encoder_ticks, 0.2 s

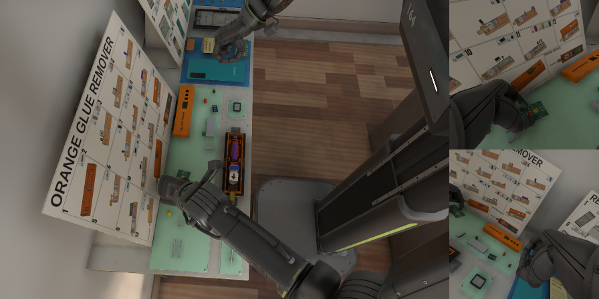R joints -13 56 -22 126 22 -51 53, 382 -233 128, 0 21 -98, 100 0 0, 0, tips 15 33 90, 17 42 91, 6 37 57, -8 35 51, -18 34 46. L joints 16 24 -46 83 29 -34 37, 480 57 14, -6 -42 -91, -99 15 0, 9, tips 14 -24 104, 13 -55 105, 6 -37 53, -8 -35 48, -18 -34 44. Torso joints 921. Base. Camera 369 298 687, 1 -45 -89, -100 -6 2
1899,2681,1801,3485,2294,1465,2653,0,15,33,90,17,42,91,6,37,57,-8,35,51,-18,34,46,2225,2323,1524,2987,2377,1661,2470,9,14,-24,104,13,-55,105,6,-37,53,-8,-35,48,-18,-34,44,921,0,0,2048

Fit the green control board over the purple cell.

1898,2682,1801,3487,2293,1465,2654,0,15,35,89,17,41,90,6,37,57,-8,35,50,-17,34,45,2213,2334,1537,3043,2358,1621,2492,0,14,-31,103,14,-50,104,6,-38,52,-9,-36,47,-19,-35,43,921,0,0,2048
